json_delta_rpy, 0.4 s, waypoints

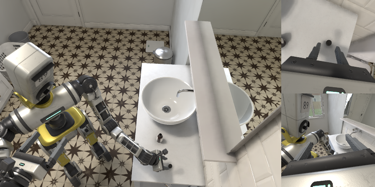R 336 -49 626, -51 85 -14, 82 53 20, 110. L 572 358 59, 35 51 -79, 82 -57 0, 48. Camera 731 10 1215, -46 40 -79, 66 75 0

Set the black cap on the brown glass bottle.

{"right": {"position": {"x": 0.2, "y": 0.1, "z": -0.1}}, "left": {"position": {"x": 20.5, "y": 22.3, "z": -40.4}, "grip": 0.33}}
